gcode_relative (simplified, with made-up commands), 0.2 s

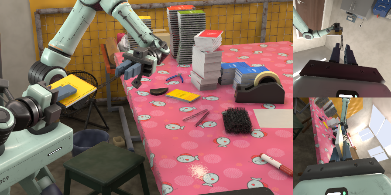R 308 -90 332, -8 100 -4, 34 6 94, 9. L 306 126 320, 15 -99 0, 98 15 -16, 18. Camera 1024 -761 712, -54 75 -38, 82 58 -2

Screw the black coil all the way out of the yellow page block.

T1 G91 G1 X0.0 Y0.0 Z0.0 A0.0 B0.0 C0.0 S0.0
T2 G91 G1 X-0.3 Y-0.2 Z0.2 A3.8 B-23.0 C-0.4 S18.4
